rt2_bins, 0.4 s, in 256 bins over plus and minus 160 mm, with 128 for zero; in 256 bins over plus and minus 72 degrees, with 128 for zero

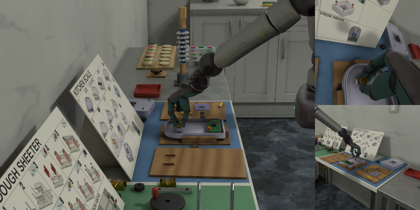R 514 197 57, -1 0 -100, 95 -32 -1, 10, tips 15 32 125, 24 57 126, 6 58 125, -10 40 61, -21 39 55. Base. Camera 60 1636 641, 33 -89 -33, -94 -34 -2

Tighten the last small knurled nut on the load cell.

0 128 129 129 128 128 51 255 129 130 127 128 128 128 128 127 127 128 129 126 128 129 126 128 128 128
